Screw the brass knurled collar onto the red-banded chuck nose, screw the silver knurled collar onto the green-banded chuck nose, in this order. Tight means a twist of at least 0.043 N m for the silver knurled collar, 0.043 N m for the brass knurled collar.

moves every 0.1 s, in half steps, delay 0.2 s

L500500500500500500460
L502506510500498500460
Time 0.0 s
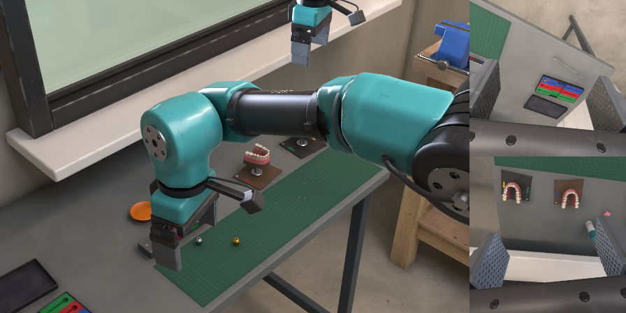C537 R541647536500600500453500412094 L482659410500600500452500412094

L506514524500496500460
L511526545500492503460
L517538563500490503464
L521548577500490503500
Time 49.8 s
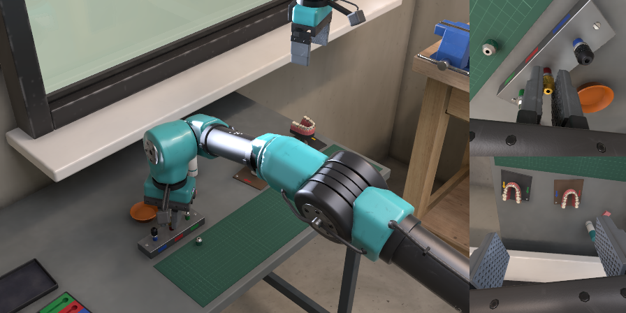C537 R541647536500600500453500412094 L466718485495600500408495538013

L500500500497552500500
L500500500497554500500
L498500499497552500500
L498500499499552502500
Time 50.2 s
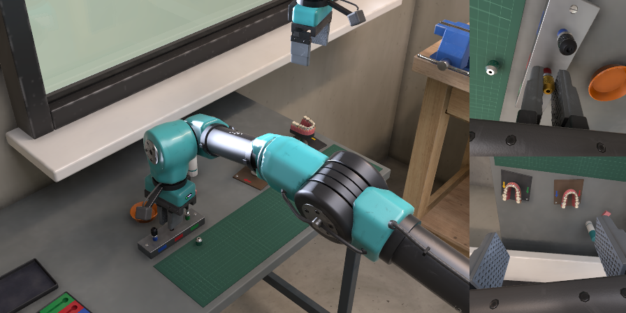C537 R541647536500600500453500412094 L466718485495600500430496571013

L498500499497552503500
L500500500496552502500
L500500500497548500500
L500500500503482500500
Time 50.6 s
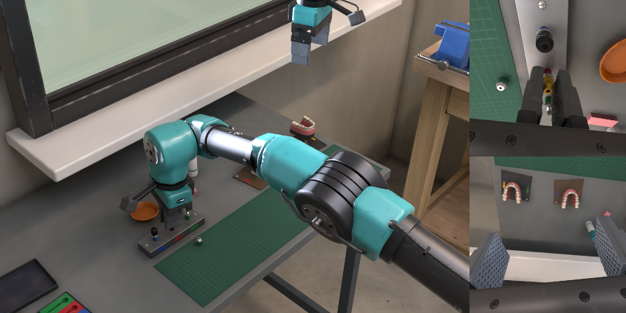C537 R541647536500600500453500412094 L466718485494600500458497591013

L500500500503462500500
hold
hold
hold
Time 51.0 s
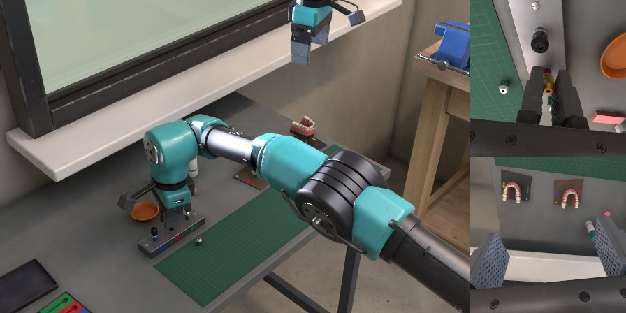C537 R541647536500600500453500412094 L466718485495600501456497590013

L500500500500506500500
L500500500500512500500
L500500500500510500500
hold
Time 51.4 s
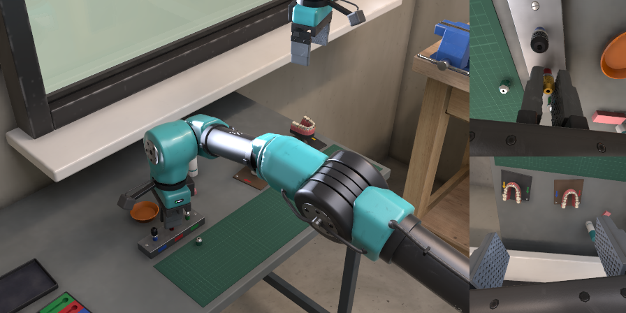C537 R541647536500600500453500412094 L466718485495600501459497591013

hold
L500500500500500500510
L500500500500500500509
hold
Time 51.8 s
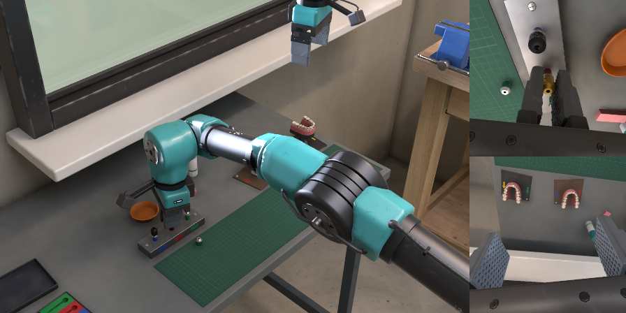C537 R541647536500600500453500412094 L466718485495600501461497592018

hold
hold
L500494500
L500488500500498500500
L500480500500478500500
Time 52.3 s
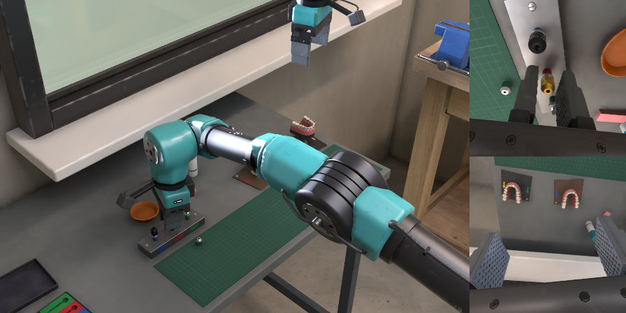C537 R541647536500600500453500412094 L466717484495600501461497592022

L500476500503456500500
L503470500503436500500
L507470498504424498514
L514474496504418498500
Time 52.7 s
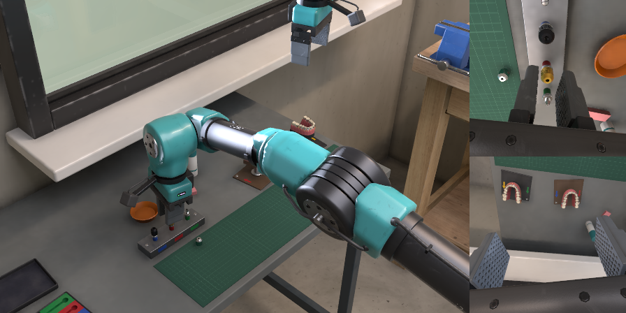C537 R541647536500600500453500412094 L467711485495600500430496571023

L519478490504416498500
L526486491503418497500
L530492490503416497500
L530502490504418498500
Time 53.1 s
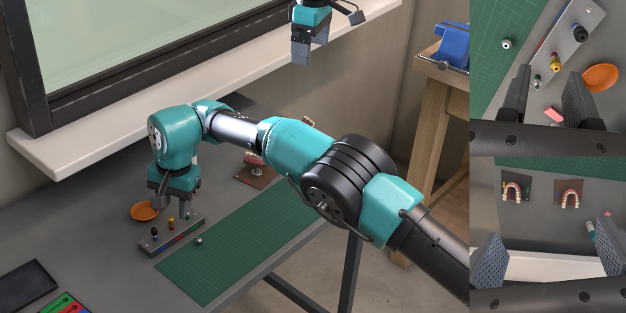C537 R541647536500600500453500412094 L470707483495600500403495524036

L530504490503416500500
L529510491501416498500
L526516491503416497500
L522524490504416498500
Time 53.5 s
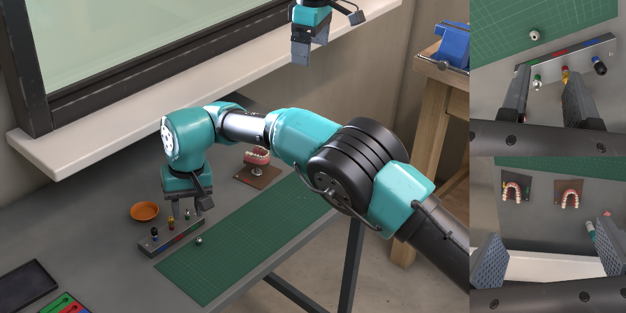C537 R541647536500600500453500412094 L477708481496600500407496463036

L518524492504416498500
L514522496501418498500
L510518498501422498500
L507514498501438498500
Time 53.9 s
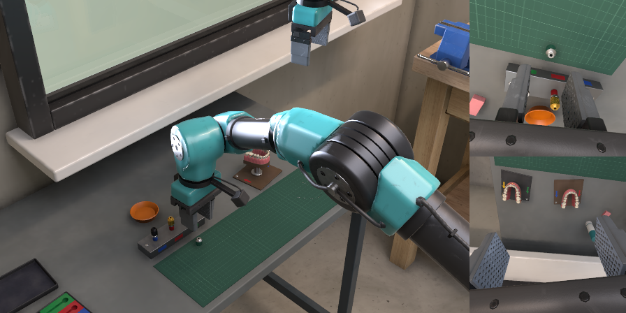C537 R541647536500600500453500412094 L481713479497600500447498415036

L503508497501458498500
L501504498501478498500
hold
hold
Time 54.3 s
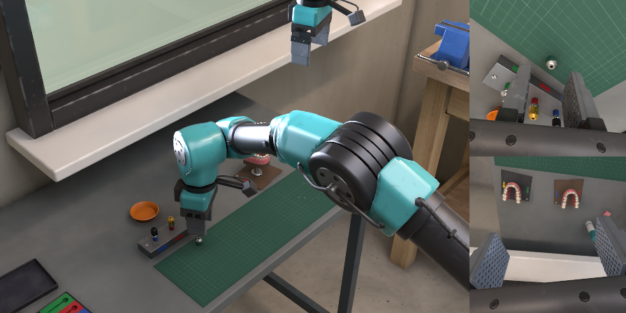C537 R541647536500600500453500412094 L482715479498600500479500402036

hold
L498514499
L495530496502500501500
L495544496
L497546497
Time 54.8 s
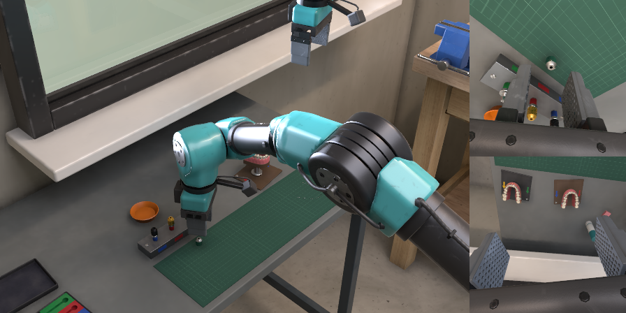C537 R541647536500600500453500412094 L481718478497600501479500402036

L498536499
L498524499
hold
hold
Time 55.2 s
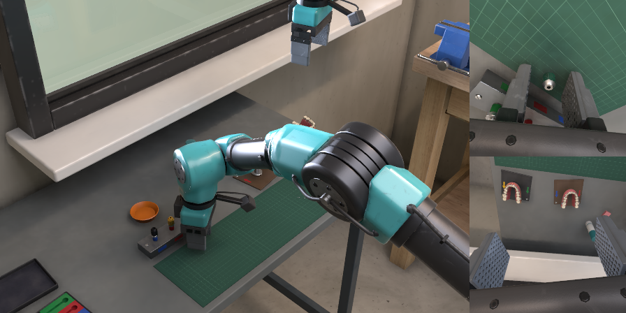C537 R541647536500600500453500412094 L481726478497600501479500402036

L500500500500500500473
hold
L500500500
hold
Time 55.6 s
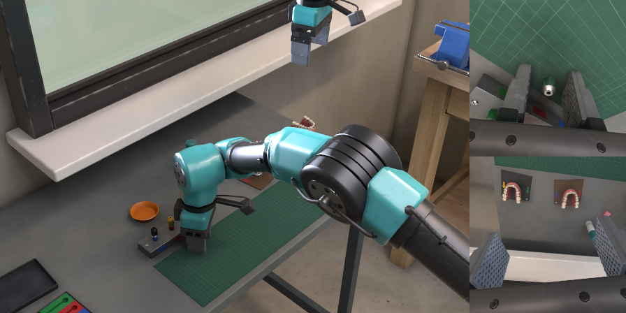C537 R541647536500600500453500412094 L481727478497600501479500402025

hold
hold
hold
L500500500500500500495
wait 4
L499486502
L497468503
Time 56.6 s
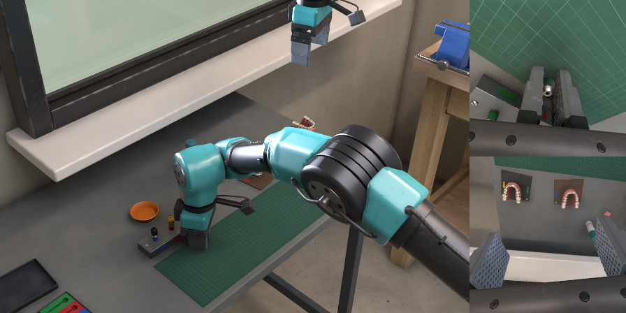C537 R541647536500600500453500412094 L481727478497600501479500402013

L498444506
L496434510
L488436529
L476450548
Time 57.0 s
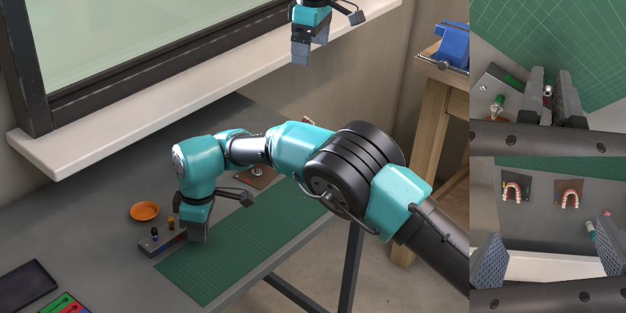C537 R541647536500600500453500412094 L480718479497600501479500402013

L474476554
L478500550
L485512535
L490512520
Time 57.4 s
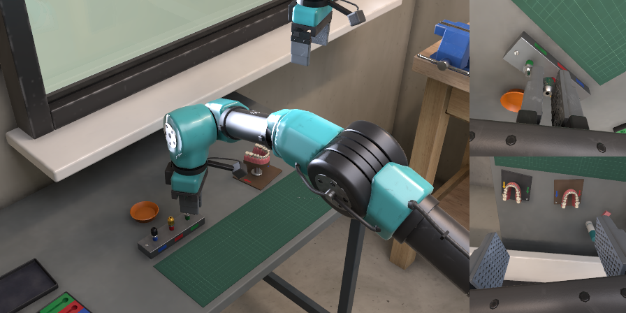C537 R541647536500600500453500412094 L475710490498600501479500402013

L495506509500500500500
hold
hold
hold
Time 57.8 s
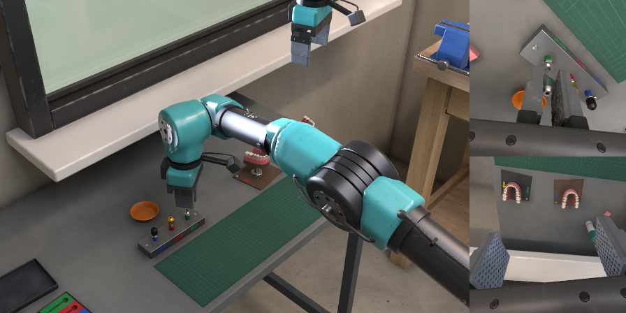C537 R541647536500600500453500412094 L474711492498600501479500402013

L500502500
L500508500
L498512499
L498512499
L500510500
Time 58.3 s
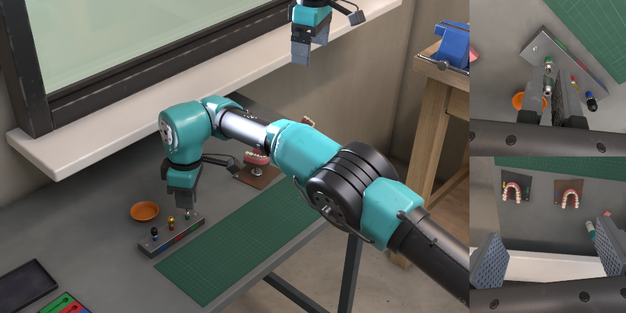C537 R541647536500600500453500412094 L474713492498600501479500402013

L500510500
L500510500
L500512500
L500512500
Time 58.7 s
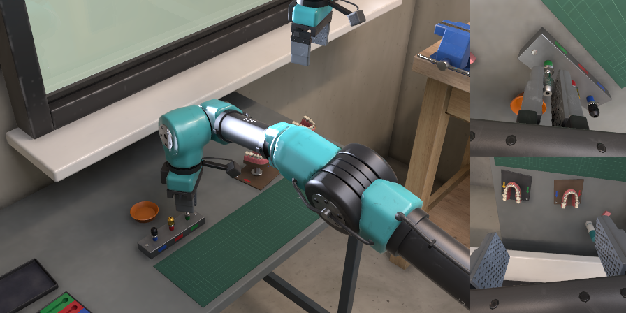C537 R541647536500600500453500412094 L474715492498600501479500402013

L498510499
L500508500
L499510502
L499512502
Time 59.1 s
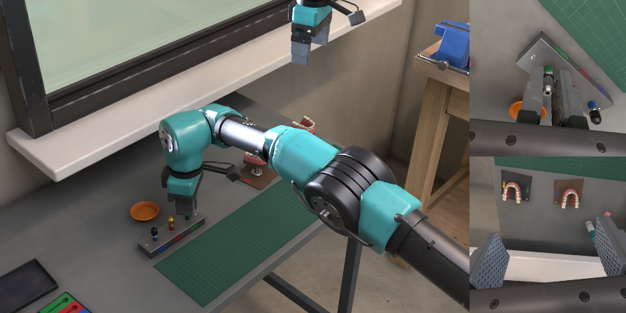C537 R541647536500600500453500412094 L474717492498600501479500402013

L500500500
hold
hold
hold
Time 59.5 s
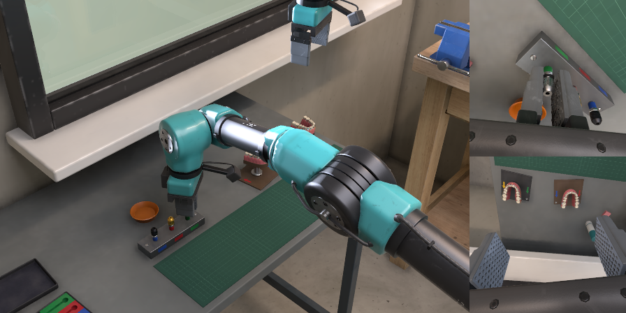C537 R541647536500600500453500412094 L474717492497600501479500402013

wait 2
L500498500497544500500
L498500499497588500500
L498500499497602500500
L498500499497604500500
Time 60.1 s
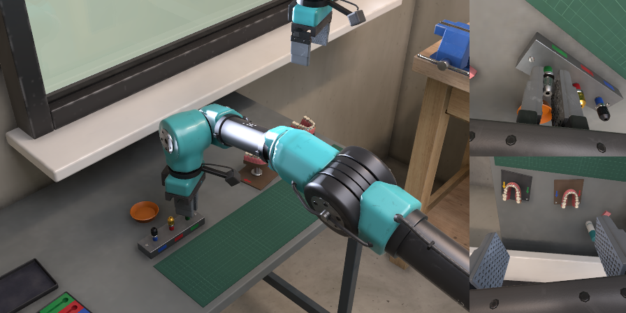C537 R541647536500600500453500412094 L474717492498600501441499419013

L498500499497602500500
L497500500496602502500
L497500500497606503500
L497500500499602502500
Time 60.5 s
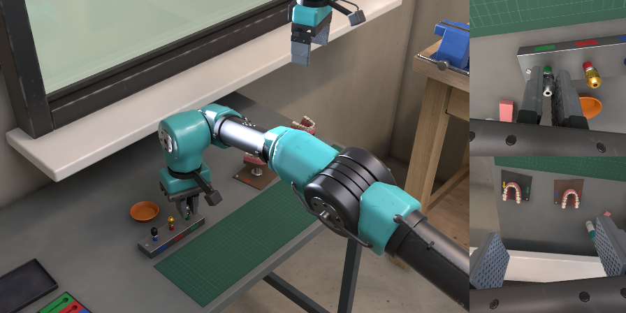C537 R541647536500600500453500412094 L474717492498600500403498475013

L497500500497604500500
L497500500497604503500
L497500500499604502500
L497500500499604502500
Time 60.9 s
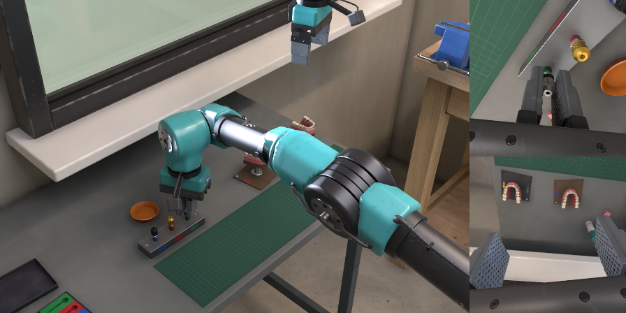C537 R541647536500600500453500412094 L474717492498600500413498550013

L497500500499604502500
L496500502497606503500
L496500502497604503500
L496500502499604502500
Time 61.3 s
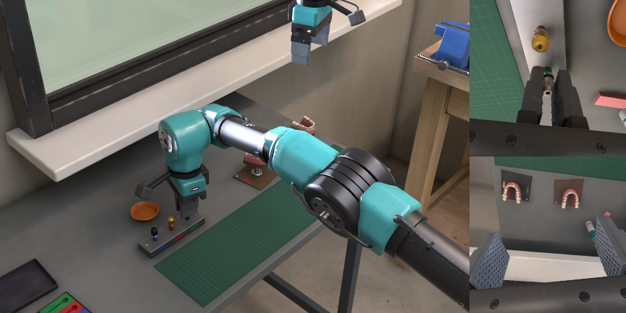C537 R541647536500600500453500412094 L474717492498600500484500599013

L496500502499604502500
L496500502499602502500
L496500502499594502510
L496500502499556502509
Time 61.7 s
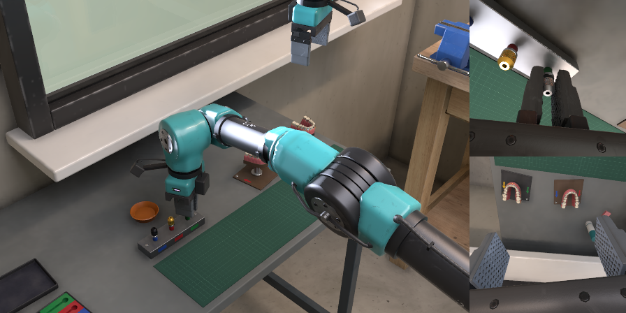C537 R541647536500600500453500412094 L474717492498600500558501582013

hold
hold
L500500500500490500500
L500500500500452500500
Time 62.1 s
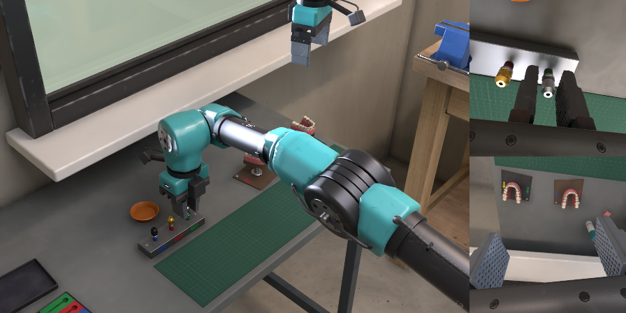C537 R541647536500600500453500412094 L474717493497600500570502571022

L502500501503412500500
L502500501503398500500
L500500500503396500500
L500502500503396500500
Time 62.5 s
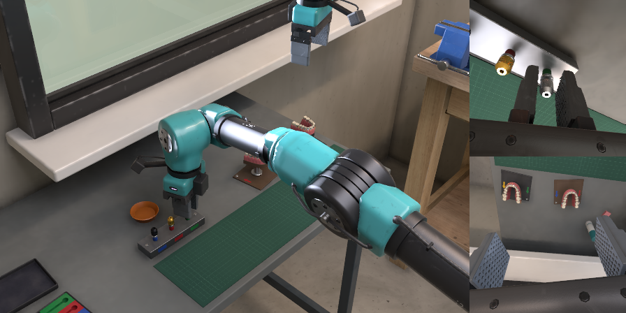C537 R541647536500600500453500412094 L474717493497600500523500597022

L500500497503394500500
L500500500501396498500
L500498500501396498500
L500500500503396500500
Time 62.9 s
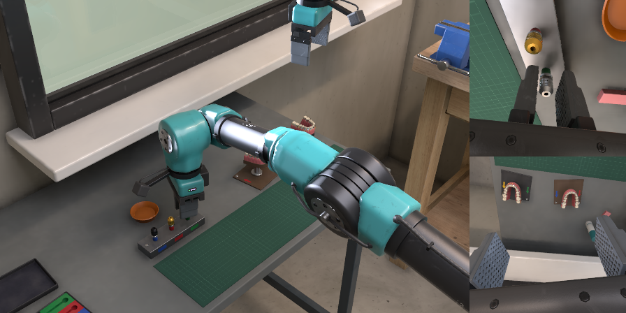C537 R541647536500600500453500412094 L474717493498600500446499584022

L500498500503396500500
L500500500503394500500
L500500500503394500500
L500500500501394498500
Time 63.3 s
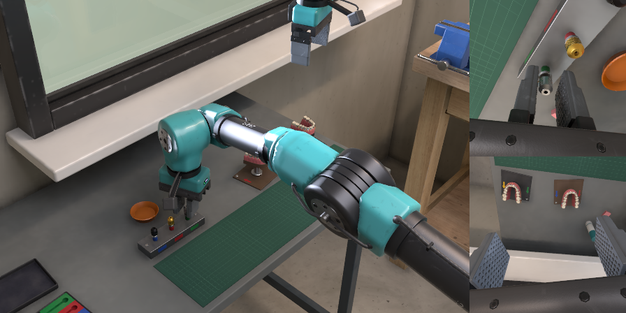C537 R541647536500600500453500412094 L474717493497600500402497521022

L500500500501394498500
L500500500503394500500
L500500500503396500500
L500500500501396498500
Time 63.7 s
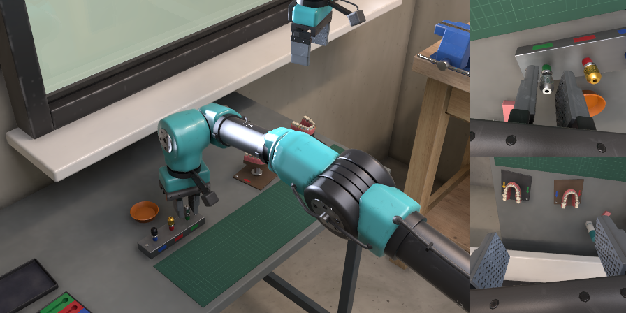C537 R541647536500600500453500412094 L474717493498600500417498444022

L500500500501396498500
L500500500503396500500
L500500500502394501500
L500500500502396501500
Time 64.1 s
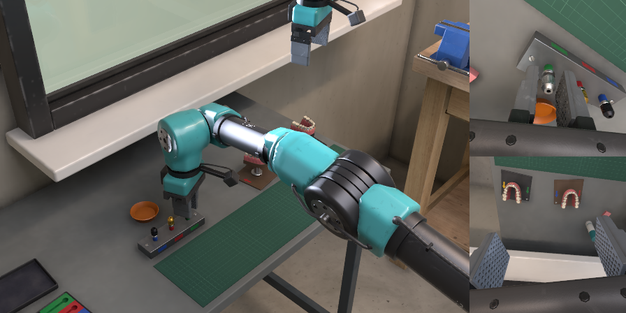C537 R541647536500600500453500412094 L474717493498600500481500402022

L500500500503396500500
L500498500503396500500
L500500500503394500500
L500500500503394500500
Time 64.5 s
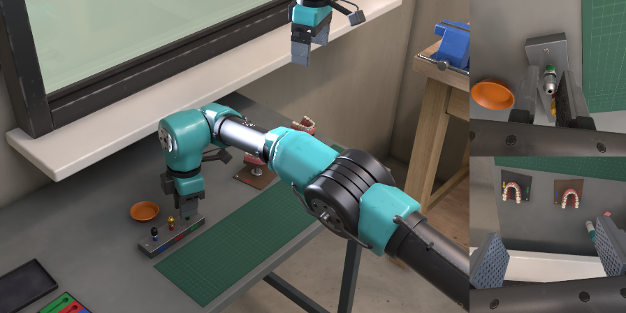C537 R541647536500600500453500412094 L474717493497600500557501418022

L500500500503396500500
L500500500503396500500
L500500500503394500500
L500500500503398500500
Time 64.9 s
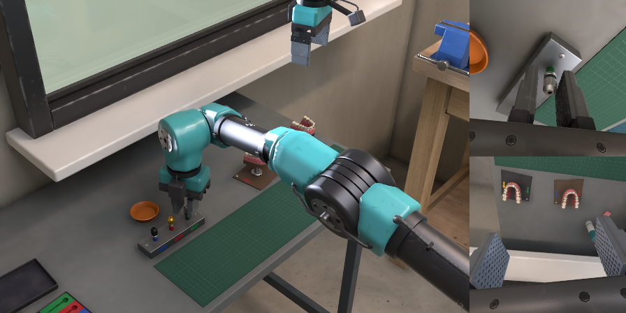C537 R541647536500600500453500412094 L474717493497600500599503483022

L500500500501428498500
L500500500500468500500
hold
L500500500500500500487
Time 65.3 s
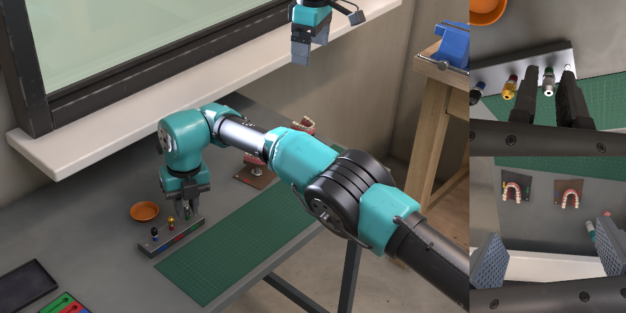C537 R541647536500600500453500412094 L474717493498600500593502536022

hold
L500500500
hold
hold
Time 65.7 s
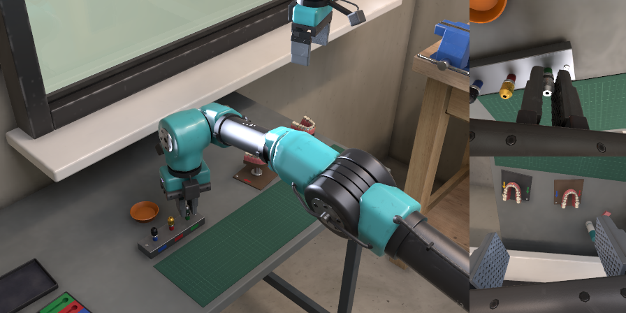C537 R541647536500600500453500412094 L474717493498600500593502536013

L498500499500500500495
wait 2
L498500499499544502500
L498500499499590502500
L498500499499606502500
L496500499497608500500
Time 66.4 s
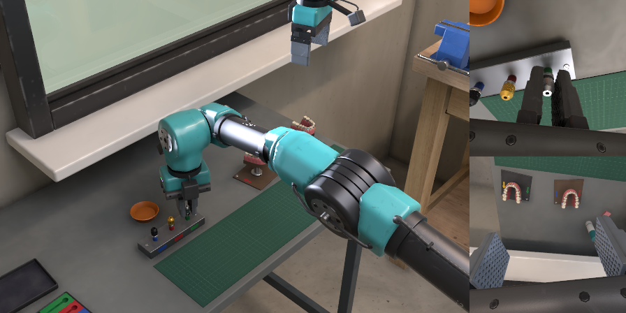C537 R541647536500600500453500412094 L474717493498600500599502515013

L496500499496606502500
L496500499497606503500
L496500499499606502500
L494500500499606502500
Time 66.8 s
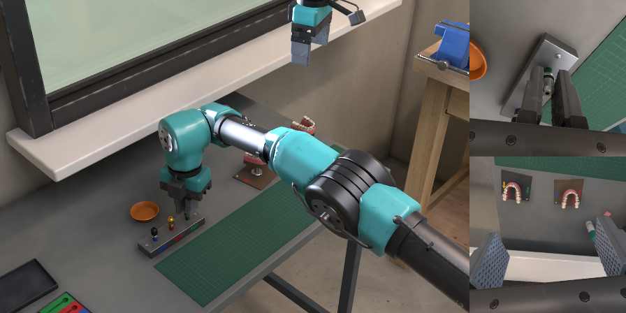C537 R541647536500600500453500412094 L474717493498600500579501439013

L494500500499608502500
L494500500499606502500
L493500502499608502500
L493500502499608502500
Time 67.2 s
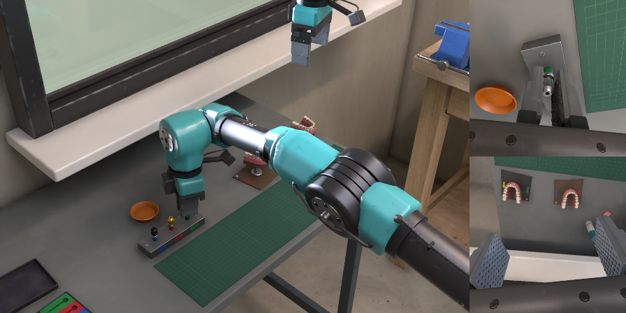C537 R541647536500600500453500412094 L475717492498600500513500401013

L493500502500606503504
L495500503500606503500
L496500502499608502500
L496500502499606502500
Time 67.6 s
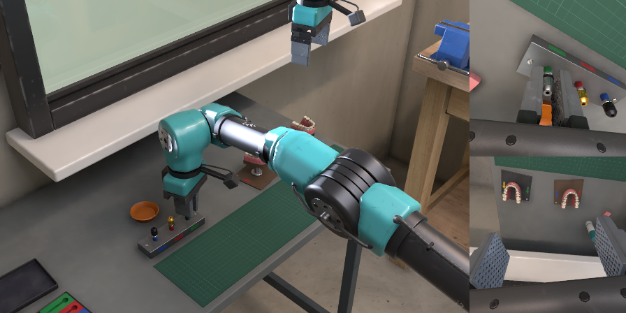C537 R541647536500600500453500412094 L474717492498600500430499428014

L496500502499606502500
L496500502499606502500
L496500502499606502500
L497500503499608502500
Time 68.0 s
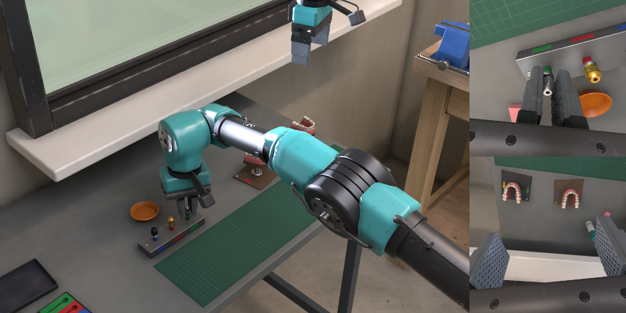C537 R541647536500600500453500412094 L474717492499600500401498489013

L497500503499606502500
L497500503499608502500
L496500502499606502500
L497500503499608502500
